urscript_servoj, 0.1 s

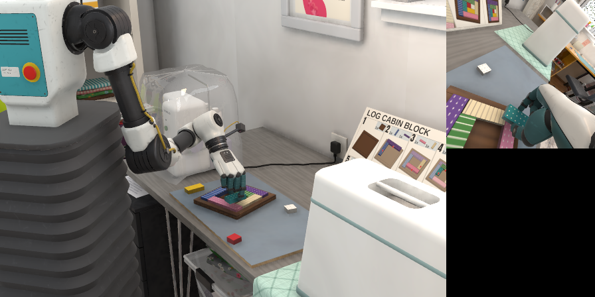R joints -2 12 88 -17 -109 126, 275 -403 74, 0 1 -100, -64 -76 -1, 13, tips 15 28 124, 15 68 125, 6 44 63, -10 42 56, -21 41 51. Torso joints 448. Base. Camera -1312 -894 841, 89 29 -35, 29 -95 -5
servoj([-0.0346, 0.2148, 1.5408, -0.2912, -1.9107, 2.1908])
rq_move(219)
set_thumb([0.015, 0.028, 0.124])
set_index([0.015, 0.068, 0.125])
set_middle([0.006, 0.044, 0.063])
set_ring([-0.010, 0.042, 0.056])
set_little([-0.021, 0.041, 0.051])
set_torso([0.448])
set_base([0.000, 0.000, 0.0000])

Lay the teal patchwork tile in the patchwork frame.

servoj([0.0692, 0.0962, 1.4289, -0.4603, -1.8299, 2.0737])
rq_move(255)
set_thumb([0.016, 0.037, 0.121])
set_index([0.016, 0.058, 0.122])
set_middle([0.006, 0.045, 0.063])
set_ring([-0.011, 0.042, 0.056])
set_base([0.000, 0.000, 0.0001])
